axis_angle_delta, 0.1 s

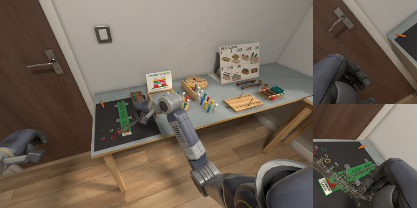R 560 -88 124, 20 12 -97, 83 51 23, 6, tips 16 35 124, 21 57 126, 3 56 125, -12 54 122, -27 53 109. L 489 287 171, 34 0 -94, -94 0 -34, 21, tips 15 -29 124, 21 -65 126, 4 -65 126, -12 -65 122, -27 -67 109. Base. Camera 113 -26 597, 72 -24 -65, -32 -95 0

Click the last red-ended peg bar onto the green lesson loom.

right position: 0.2 2.6 0.2; rotation: 0.01 0.06 1.00 9.5; gripper: 0.0; thumb: -0.2 1.5 -0.6; index: -0.1 -1.1 -0.4; middle: 0.0 -0.4 -0.2; ring: 0.0 -0.2 0.0; little: 0.0 0.0 0.0
left gripper: 2.1; thumb: 0.0 0.1 0.0; index: 0.0 -0.1 0.0; middle: 0.0 0.0 0.0; ring: 0.0 0.0 0.0; little: -0.1 0.0 0.0
base: 0.0 0.0 0.0
